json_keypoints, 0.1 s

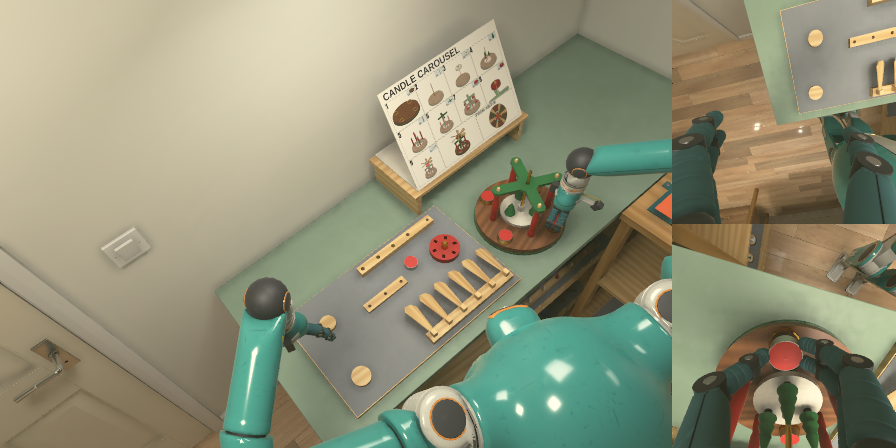R 424 -343 67, 3 2 -100, -55 83 0, 30, tips 0 -24 146, 12 23 147, -12 24 147. L 271 418 314, 1 1 -100, 0 -100 -1, 126, tips 0 75 145, 12 -74 147, -12 -74 147. Base. Camera -156 355 1286, 57 -10 -82, -37 -92 -14
{"right": {"points": [419.6, -345.3, 186.8, 437.4, -364.3, 67.0, 409.8, -322.5, 66.7], "thumb": [0.0, -23.7, 146.0], "index": [11.5, 23.1, 147.2], "middle": [-11.5, 23.9, 147.2]}, "left": {"points": [269.7, 417.3, 434.1, 270.6, 345.1, 313.5, 270.5, 491.2, 314.6], "thumb": [0.0, 75.1, 145.4], "index": [11.5, -74.0, 146.6], "middle": [-11.5, -74.0, 146.5]}, "base": [0.0, 0.0, 0.000]}

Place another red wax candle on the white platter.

{"right": {"points": [419.6, -345.0, 179.5, 433.8, -357.9, 59.8, 414.4, -328.6, 59.5], "thumb": [0.0, -15.9, 143.6], "index": [11.5, 16.9, 146.0], "middle": [-11.5, 17.6, 145.5]}, "left": {"points": [269.3, 417.3, 434.1, 270.1, 345.1, 313.6, 270.1, 491.2, 314.7]}, "base": [0.0, 0.1, 0.000]}
